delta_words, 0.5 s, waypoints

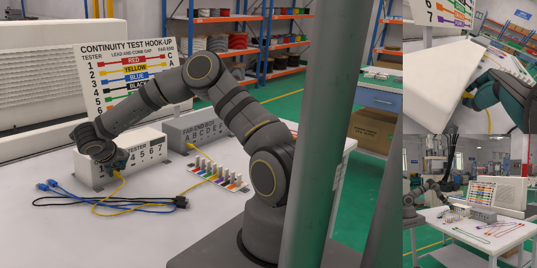R -236 485 905, -27 91 31, 69 -5 72, 4, tips 8 29 104, 13 53 107, 6 37 53. Base. Camera 525, 1 37 93, 100 -3 0

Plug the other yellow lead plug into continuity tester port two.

R right 13 up 12 near 9 ccw 1 open 9t501493500i500506499m500500502 B500500500
